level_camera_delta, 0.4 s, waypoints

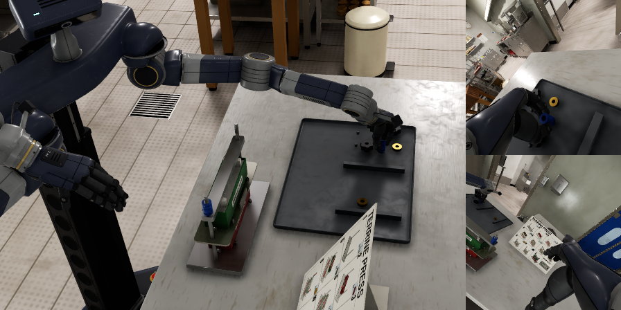R -331 760 813, 20 98 -2, 97 -20 -13, 96, tips 15 -12 123, 21 106 124, 4 106 125, -13 107 122, -28 104 102. L 314 1116 1346, 0 100 0, -67 0 -74, 14, tips 15 -32 124, 23 -62 125, 6 -60 125, -10 -40 61, -21 -39 55. Base. Camera 1151, -6 64 77, 100 10 0

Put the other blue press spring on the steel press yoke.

R500500500 L464435490500517500486t501490497i499504499m500505498r500499497l500499498 B500500500
